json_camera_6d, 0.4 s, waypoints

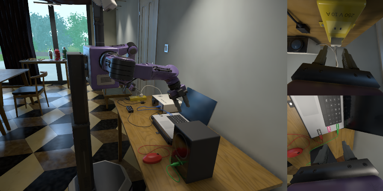R 225 66 934, 41 88 24, 87 -45 18, 45. L -49 -37 1687, 75 51 43, -22 -42 88, 48. Base. Camera 585, 3 -95 -31
{"right": {"position": [0.225, 0.066, 0.934], "rotation": [-0.265, -0.140, 0.954, 0.874, -0.453, 0.176], "gripper": 0.045}, "left": {"position": [-0.049, -0.037, 1.687], "rotation": [-0.628, 0.751, 0.204, -0.216, -0.420, 0.881], "gripper": 0.048}, "base": [0.000, 0.000, 0.000]}

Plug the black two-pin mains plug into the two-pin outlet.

{"right": {"position": [0.225, 0.066, 0.934], "rotation": [-0.265, -0.139, 0.954, 0.874, -0.453, 0.177], "gripper": 0.045}, "left": {"position": [-0.045, -0.050, 1.648], "rotation": [-0.528, 0.212, 0.822, 0.404, -0.789, 0.463], "gripper": 0.050}, "base": [0.000, 0.000, 0.000]}
